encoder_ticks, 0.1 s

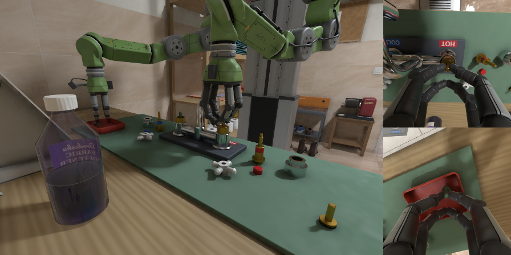R joints 21 28 35 32 142 116 -129, 602 -392 53, 0 0 -100, -35 -94 0, 3, tips 18 -10 146, 18 9 146, -18 4 146, -18 -6 146. L joints -15 -10 74 43 129 137 53, 507 83 105, 0 0 -100, 1 100 0, 3, tips 19 10 146, 18 -9 147, -18 -6 145, -18 5 146. Torso joints 823. Base. Camera 911 328 228, -73 -62 -30, -65 76 0
2282,2371,2444,2408,3658,3369,580,3,18,-10,146,18,9,146,-18,4,146,-18,-6,146,1879,1932,2892,2539,3511,3604,2648,3,19,10,146,18,-9,147,-18,-6,145,-18,5,146,823,0,0,2048

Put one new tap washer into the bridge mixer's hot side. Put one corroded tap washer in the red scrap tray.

2282,2370,2438,2410,3663,3360,585,0,18,5,138,18,-14,135,-18,-17,133,-18,15,134,1879,1936,2878,2544,3519,3592,2656,0,19,-6,138,19,15,135,-18,14,135,-18,-15,135,823,0,0,2048
